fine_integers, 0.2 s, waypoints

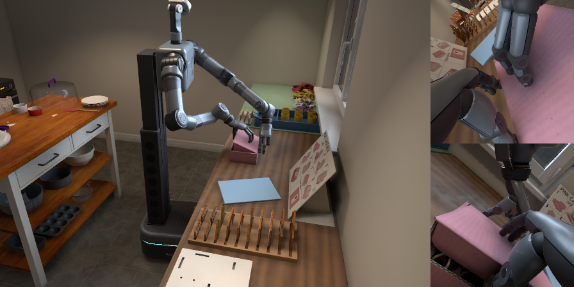R 454 -127 93, 18 -4 -98, 97 -12 19, 75, tips 17 4 124, 28 95 124, 6 96 124, -16 90 120. L 567 -133 57, 0 0 -100, 3 100 0, 96, tips 17 17 119, 29 -105 124, 6 -107 125, -13 -40 67. Base. Camera 449 -1839 891, -8 90 -44, 99 10 2
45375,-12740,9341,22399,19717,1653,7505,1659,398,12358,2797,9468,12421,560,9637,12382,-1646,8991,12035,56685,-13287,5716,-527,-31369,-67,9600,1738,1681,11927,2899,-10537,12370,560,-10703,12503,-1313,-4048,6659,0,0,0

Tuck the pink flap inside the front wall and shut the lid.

45089,-12747,8941,22555,19823,1430,5977,1660,958,12374,2783,8817,12503,560,8992,12451,-1645,8840,12120,56729,-13279,5704,-521,-31372,-60,9556,1733,1427,12175,2902,-10660,12350,560,-10721,12501,-1323,-4047,6669,-12,0,-3
